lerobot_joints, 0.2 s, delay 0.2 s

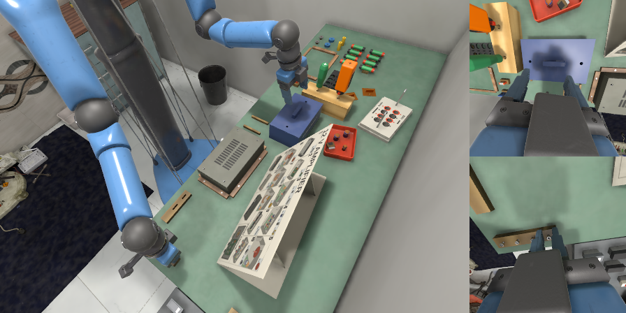R joints 28 19 60 0 -80 -118, 487 -429 33, 0 0 -100, 100 1 0, 19. L joints -5 8 100 -10 -98 -8, 523 217 172, 18 15 -97, -17 -97 -18, 71. Torso joints 816. Base. Camera 785 -396 780, -39 39 -83, 80 59 -9
{"right_j1.pos": 27.6, "right_j2.pos": 19.2, "right_j3.pos": 60.4, "right_j4.pos": 0.0, "right_j5.pos": -79.8, "right_j6.pos": -118.4, "right_grip.pos": 20, "left_j1.pos": -4.6, "left_j2.pos": 8.3, "left_j3.pos": 99.5, "left_j4.pos": -9.7, "left_j5.pos": -97.7, "left_j6.pos": -8.1, "left_grip.pos": 75, "t1.pos": 816.4, "forward.pos": 0.0, "left.pos": 0.0, "turn_left.pos": 0.0}

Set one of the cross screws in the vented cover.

{"right_j1.pos": 27.6, "right_j2.pos": 19.3, "right_j3.pos": 60.4, "right_j4.pos": 0.0, "right_j5.pos": -79.8, "right_j6.pos": -118.4, "right_grip.pos": 0, "left_j1.pos": -4.6, "left_j2.pos": 8.3, "left_j3.pos": 99.5, "left_j4.pos": -9.7, "left_j5.pos": -97.7, "left_j6.pos": -8.1, "left_grip.pos": 75, "t1.pos": 816.4, "forward.pos": 0.0, "left.pos": 0.0, "turn_left.pos": 0.0}
